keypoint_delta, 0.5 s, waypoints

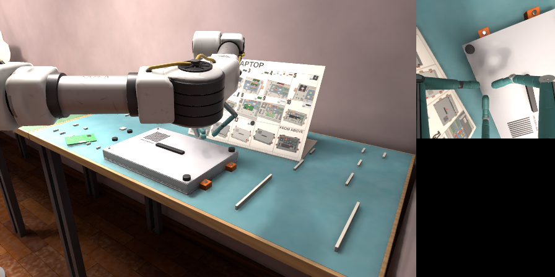R -5 375 863, 0 100 1, -100 0 -5, 27, tips 0 -20 167, 17 10 167, -18 10 167. Base. Camera 418, 0 39 92, 100 1 0

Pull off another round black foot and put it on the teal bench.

R571518450506500505498500495t500500500i499499500m500500500 B499500500
